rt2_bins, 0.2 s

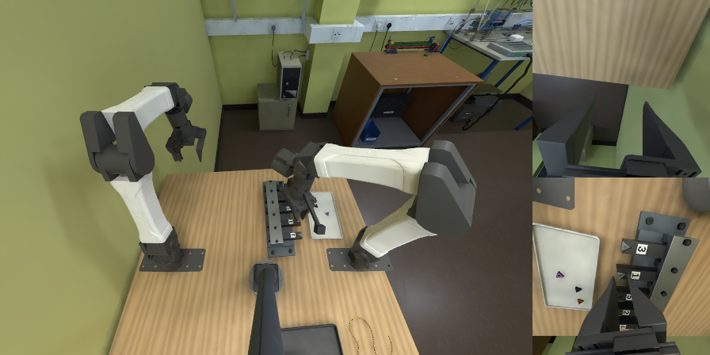R 173 -112 66, -3 6 -100, -40 91 7, 20. L 398 293 111, 5 2 -100, -1 100 2, 75. Camera -86 0 637, 60 0 -80, 0 -100 0

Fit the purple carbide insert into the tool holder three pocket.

0 131 123 134 129 128 116 186 128 128 128 128 128 128 0
